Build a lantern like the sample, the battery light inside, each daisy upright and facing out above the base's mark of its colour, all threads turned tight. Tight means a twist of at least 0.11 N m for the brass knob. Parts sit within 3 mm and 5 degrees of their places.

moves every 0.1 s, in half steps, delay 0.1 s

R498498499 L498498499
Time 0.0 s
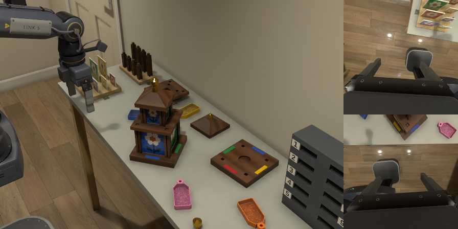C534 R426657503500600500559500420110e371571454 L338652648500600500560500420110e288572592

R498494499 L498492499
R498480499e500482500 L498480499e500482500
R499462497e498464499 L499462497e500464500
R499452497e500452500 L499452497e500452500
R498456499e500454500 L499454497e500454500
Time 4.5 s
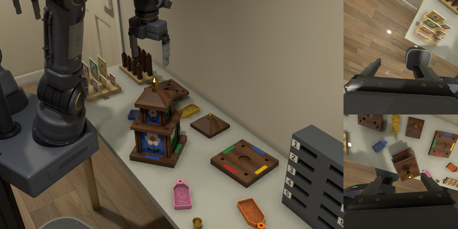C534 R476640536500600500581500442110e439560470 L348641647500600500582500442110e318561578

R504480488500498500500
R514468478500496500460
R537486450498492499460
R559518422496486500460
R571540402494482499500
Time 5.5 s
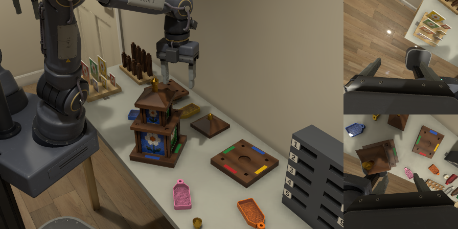C534 R499649505500600495591498459070e438560471 L348641647500600500582500442110e318561578

R583550392494480499500
R583550392494480499500
R584550390494480499500
R583550392494480499500
R583550392493480501500
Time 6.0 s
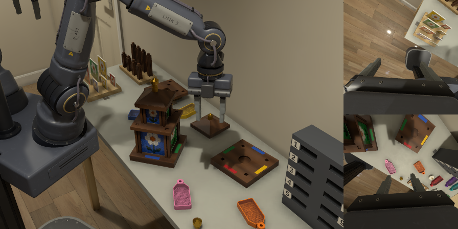C534 R520661478501599490597497476053e453562487 L348641647500600500582500442110e318561578

R584550390495480502500
R583550392495480502500
R583552392496480500500
R585552393494480499500
R581550396494480499500
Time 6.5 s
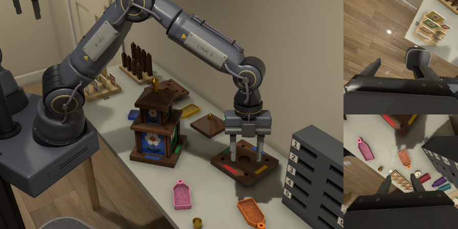C534 R544675447501599484600498495053e482585486 L348641647500600500582500442110e318561578

R581554396495480502500
R579560401495480502500
R562574420496484500500
R544584446498490499500
R523576474
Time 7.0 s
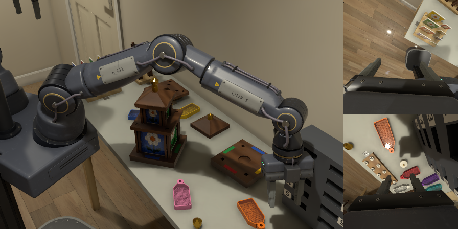C534 R562691423502598480599501511053e496615471 L348641647500600500582500442110e318561578

R509558491
R502540501499500497500
R499530502
R499516502
hold
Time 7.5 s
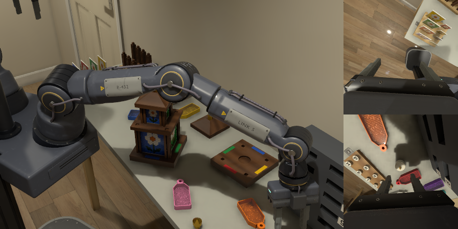C534 R564704421502598479599500512053e497623469 L348641647500600500582500442110e318561578

hold
hold
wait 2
R496496500
hold
R497496501
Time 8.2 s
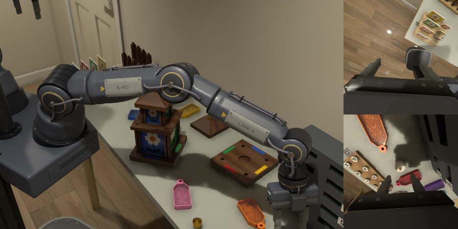C534 R564704421502598480599500512053e497623469 L348641647500600500582500442110e318561578

R497496501
hold
R498500499
R498518499
R496538500
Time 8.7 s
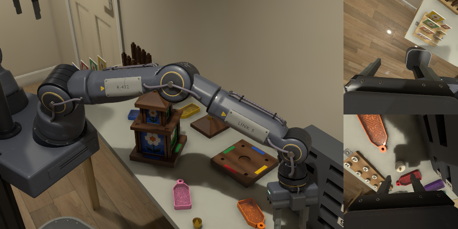C534 R564705421502598479599500512053e497623469 L348641647500600500582500442110e318561578

R496552500
R496552500
R498548499
R498538499
R498520499
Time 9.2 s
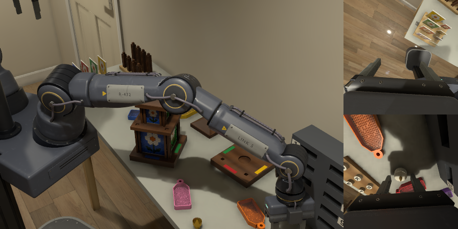C534 R564717422502598479599500512053e498630468 L348641647500600500582500442110e318561578

hold
R498498499
R498498499501500498480
hold
R497496501
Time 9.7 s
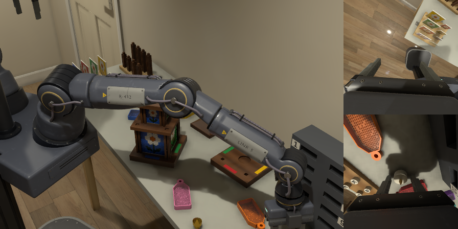C534 R564719421503598480599500512053e498633468 L348641647500600500582500442110e318561578

hold
hold
hold
hold
hold
R496478498500500500496e502490513
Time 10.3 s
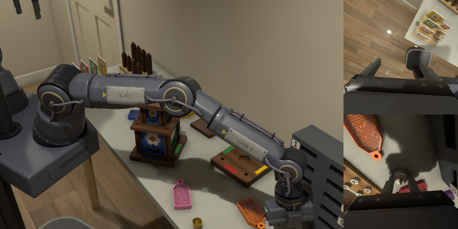C534 R564719422503598480599500512036e498632468 L348641647500600500582500442110e318561578

R494458503e502468517
R482442527e499426531
R464446556
R446456587
R436474606
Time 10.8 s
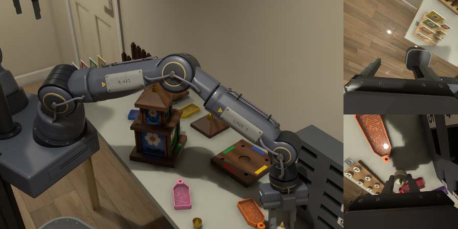C534 R560709429503598480599499512036e498619474 L348641647500600500582500442110e318561578

R434484614
R435486620
R441484618
R449484624e468450578
R459484627
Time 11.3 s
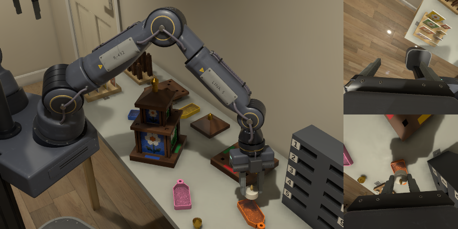C534 R544705459503598480599499512036e490596493 L348641647500600500582500442110e318561578

R472484627
R489484630
R508484628
R530490615
R546496598
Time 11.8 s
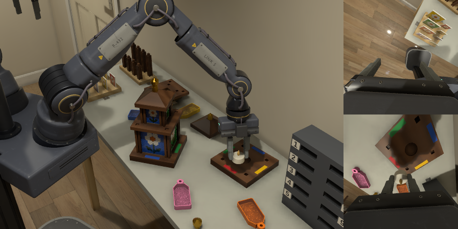C534 R542701492503598479599500512036e484590512 L348641647500600500582500442110e318561578

R540520566e518546539
R524538535
R509542509
R504532502
R499524497
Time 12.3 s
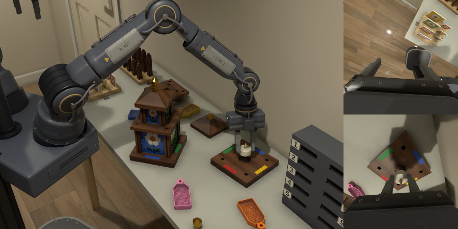C534 R549707504503598480599500512036e487599520 L348641647500600500582500442110e318561578

R498522499
R498514499
hold
hold
hold
hold
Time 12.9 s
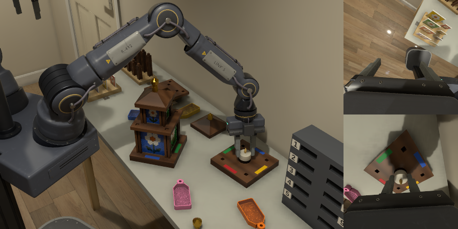C534 R549711504503598480599500512036e489602520 L348641647500600500582500442110e318561578

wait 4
R499498497
hold
hold
hold
R498500499
R497502501
R497504501
R498508499
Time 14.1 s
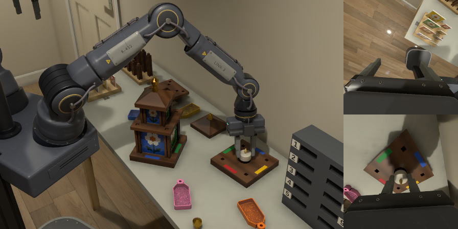C534 R549712504503598480599500512036e489602520 L348641647500600500582500442110e318561578

R498510499
R498510499
R500508500
R498508499
R498506499
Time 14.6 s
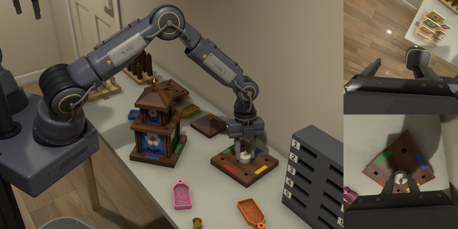C534 R549715504503598480599500512036e490604520 L348641647500600500582500442110e318561578

hold
R498500499
hold
hold
R498500499500500500516
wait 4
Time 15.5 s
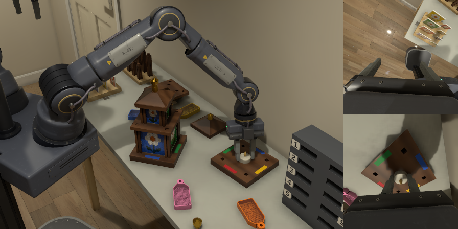C534 R549715504503598480599500512040e490605520 L348641647500600500582500442110e318561578

hold
hold
hold
R499480497
R498456499
R492428498
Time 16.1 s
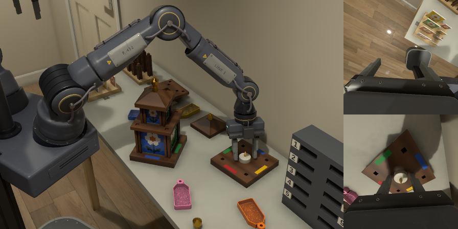C534 R549713504503598480599500512052e490604520 L348641647500600500582500442110e318561578

R480416499
R454432494
R429462493
R432484492e463458506
R449492494
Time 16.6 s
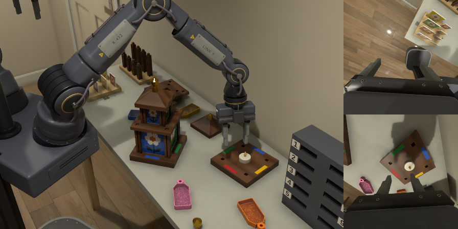C534 R539698503503598480599499512052e481589518 L348641647500600500582500442110e318561578

R473498495
R490498497
hold
hold
B502502505
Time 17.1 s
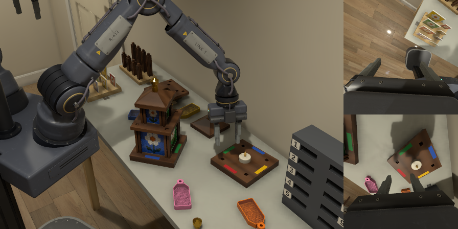C534 R534698502503598480599500512052e477585519 L348641647500600500582500442110e318561578

B506507518
R497498501 B512514536
B518520553
B521524562
B521525564
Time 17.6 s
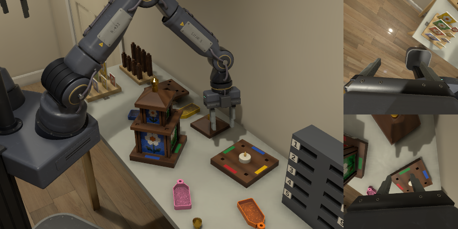C534 R531698535506598480597500525052e472585543 L327641653500600500589500454110e307561580

B519523559
B515517544
B509510526
hold
hold
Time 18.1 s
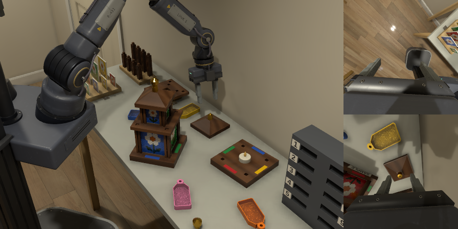C534 R523698566508598481592500538052e464585566 L305641656500600500594500466110e295561580

hold
hold
hold
hold
hold
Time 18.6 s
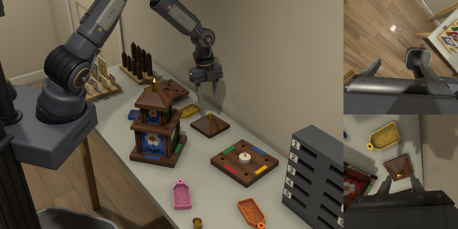C534 R524698565508598481593500538052e464585566 L306641655500600500594500466110e295561581

hold
R487494516503508499500
R474490536504516497484
R459484562506526497500
R448482579506534497500
R437478596509542496500
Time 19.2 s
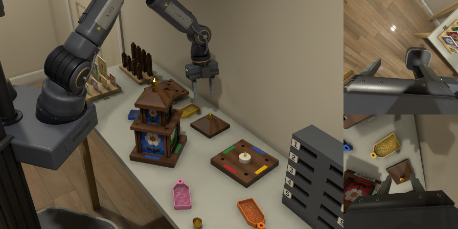C534 R519696572508598483596497528052e461584569 L306641655500600500594500466110e295561581

R429474605509546496500
R427474606509548496500e434496545
R427474611511550497500e433502546
R426474612510550498500
R427474611510550498500
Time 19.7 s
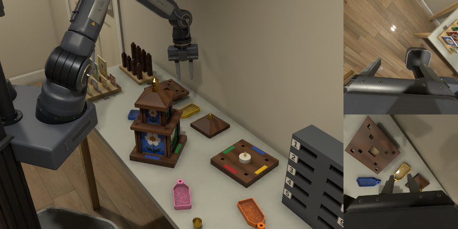C534 R500690602505599489598493483036e442582581 L306641655500600500594500466110e295561581

R427474611510550498500
R429474607509550500500
R424474611509550500500
R427474611509550500500e445530537
R428474609508550502500
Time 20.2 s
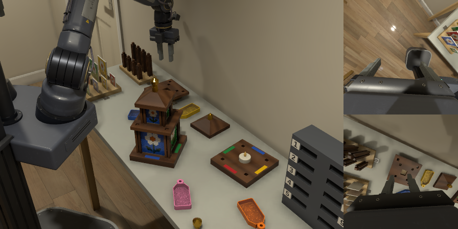C534 R483684628503600494584494446036e430585588 L306641655500600500594500466110e295561580

R431476606508548502500
R438490594508544502500
R450506575506536501500
R471524543504522502500
R489532517
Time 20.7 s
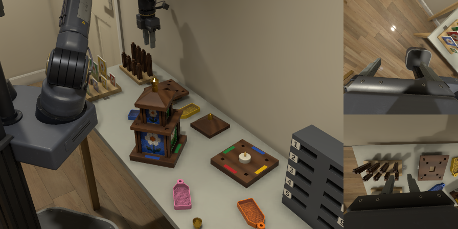C534 R467680653501600499557499418036e420594596 L306641655500600500594500466110e295561580

R499534502502502501500
R501524498
R502514496
R502504496
hold
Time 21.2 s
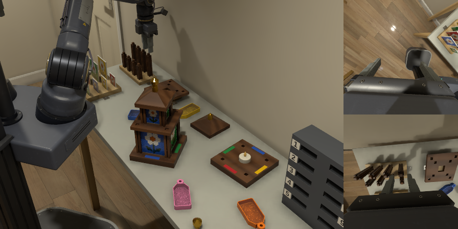C534 R465687656500600500554500416036e420598599 L306641655500600500594500466110e295561580

hold
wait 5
R502512496
R502526496
R502538496e500524513
R501538498
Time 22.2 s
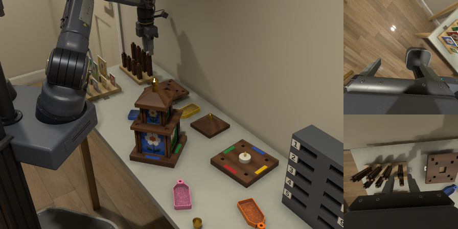C534 R466692656500600500554500416036e421601600 L306641655500600500594500466110e295561580

R499534497
R499528497
R499516497
hold
hold
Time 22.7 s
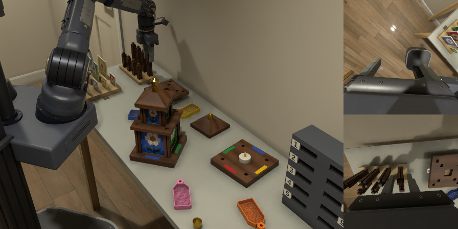C534 R466698656500600500554500416036e421604602 L306641655500600500594500466110e295561580

R501498498502502501472
hold
R502498496500500500500
hold
R499498497
hold
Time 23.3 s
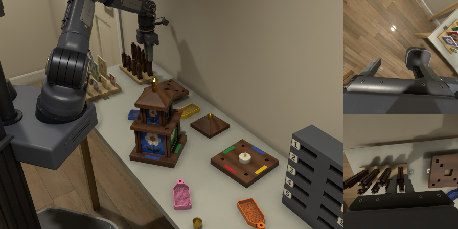C534 R466698655500600500553500415017e421603601 L306641655500600500594500466110e295561580

hold
hold
R501476498
R504452493
R512426472
R526418446
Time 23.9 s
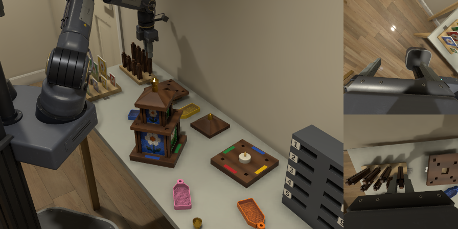C534 R466692655500600500553500415017e421601600 L306641655500600500594500466110e295561580

R544438410500498500500e509434457
R556470383e517440455
R564492369499496502500e528446454
R564498369
R565498367
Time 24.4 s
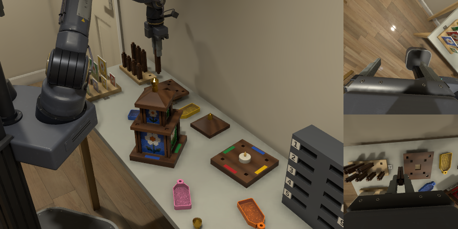C534 R478682629500600501555501417017e424585589 L306641655500600500594500466110e295561580

R564498369498498499500
R565498367498496499500
R563498370500496500500e548474451
R563498370500496500500e548480451
R565498367
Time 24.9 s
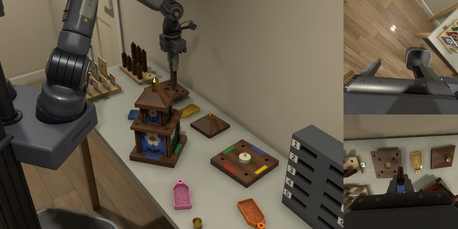C534 R496682593500600501558501418017e439574573 L306641655500600500594500466110e295561581

R561498369498498499500
R564496369498498499500
R563498370500496500500
R562498372
R562498372500496500500e553510458
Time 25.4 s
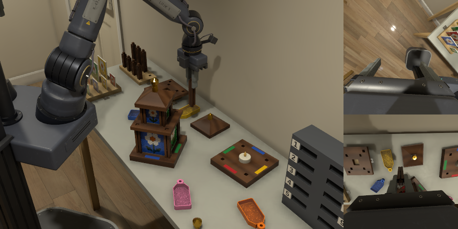C534 R511682563499600500560501420017e450572561 L306641655500600500594500466110e295561580

R561496369
R564498369
R563498370499498497500
R562498372499496497500
R560496371500496500500
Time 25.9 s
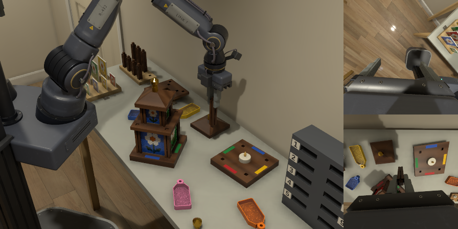C534 R527681530500600500562500421017e465576549 L306641655500600500594500466110e295561581

R561498369500496500500e564548455
R562498368e564556450
R561498369e562560442
R555502382501498498500e555562438
R542520407
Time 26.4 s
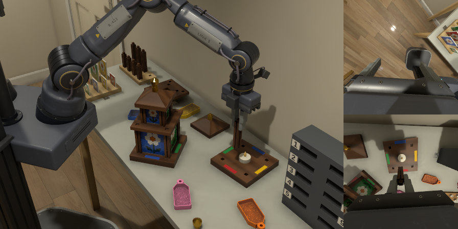C534 R543681497499600500564501423017e481589536 L306641655500600500594500466110e295561581

R526540441
R512542472498500499500
R503534490
R498528499
R496524500
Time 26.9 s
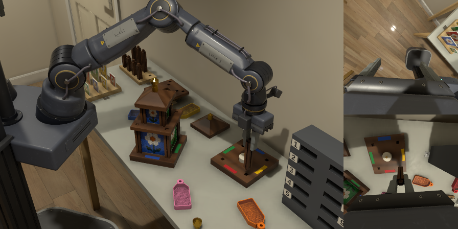C534 R548691486499600500565500424017e490601527 L306641655500600500594500466110e295561581

R496514498
hold
hold
hold
R498498499
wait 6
R496498500
R495498502
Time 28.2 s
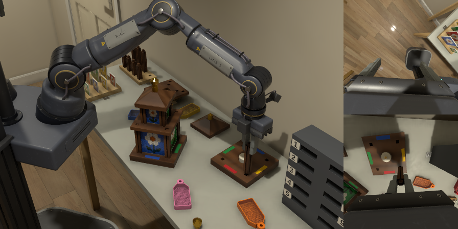C534 R548693486500600500564500424017e490602527 L306641655500600500594500466110e295561581

hold
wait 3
R497500501500498500500
R499504502
R497508501
R498510499
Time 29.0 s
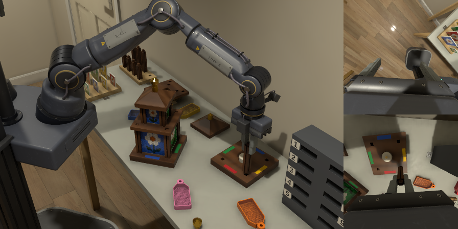C534 R548693487499600500565500424017e490602528 L306641655500600500594500466110e295561581

R498510499
R498510499
R498510499
R496506498
hold
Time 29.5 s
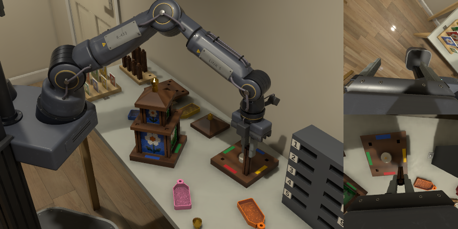C534 R548696487499600500565500424017e491603528 L306641655500600500594500466110e295561581

hold
R498498499500500500515
hold
hold
hold
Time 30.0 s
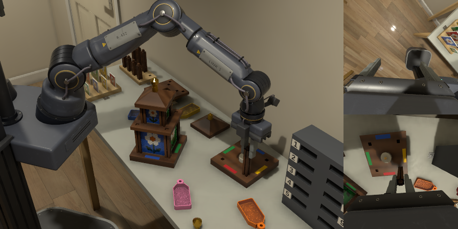C534 R548697487500600500565500424032e491604528 L306641655500600500594500466110e295561581

hold
hold
hold
hold
hold
R498478499
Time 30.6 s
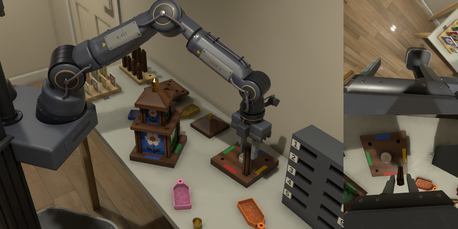C534 R548697487499600500565500424032e491604528 L306641655500600500594500466110e295561581

R497452501
R493422510
R484410526501500498504
R464432565e455434544
R446468600500502500500
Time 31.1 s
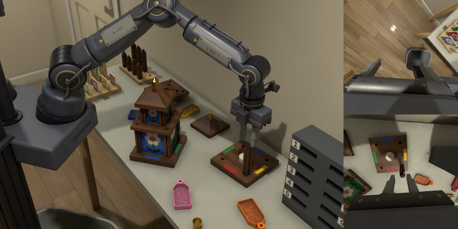C534 R547683489500600500565500424032e486595529 L306641655500600500594500466110e295561581

R435492624
R436496622499504502500
R434498626
R435496624502504501500
R437496621e439462543
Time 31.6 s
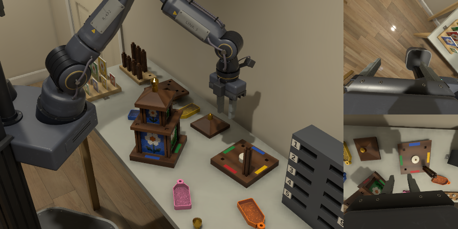C534 R531679522500600500563500423036e467577545 L306641655500600500594500466110e295561581

R435496624500502500500
R436498622500502500500
R435498624
R436496622502502501500
R438496623500504500500e446494551
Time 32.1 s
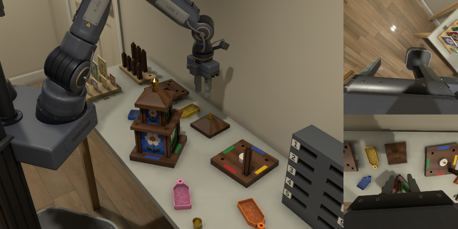C534 R515679554501600500562500421036e452570555 L306641655500600500594500466110e295561581

R435498624e446500555
R437498625500502500500e446504555
R436498622502502501500e448508552
R437496621502504501500
R435496624
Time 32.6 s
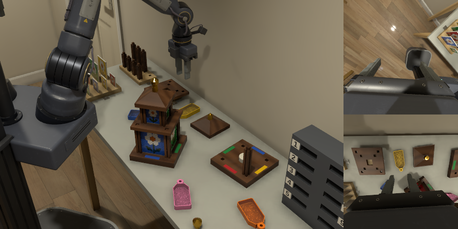C534 R500679582501600500559499420036e441571567 L306641655500600500594500466110e295561581

R438498623500502500500
R438498623502502501500
R438498623502504501500
R435496624
R437498621500502500500e456544554
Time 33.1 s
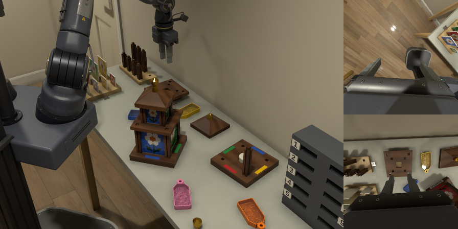C534 R483678618500600500557500418036e426578582 L306641655500600500594500466110e295561580

R438498623500502500500e461550554
R437498625e466556552
R438496623502504501500
R438498619
R447508606
